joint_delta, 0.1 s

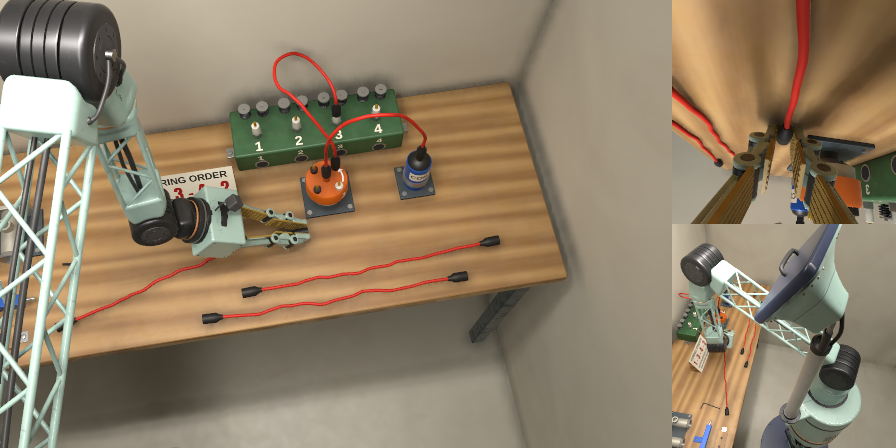R joints -43 65 123 -116 54 11, 684 282 28, 68 -35 -64, 46 89 1, 19. Torso joints 258. Base. Camera 406 -202 1438, 23 29 -93, 77 -63 0

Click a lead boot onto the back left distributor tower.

R499495502505501510481 B500500500
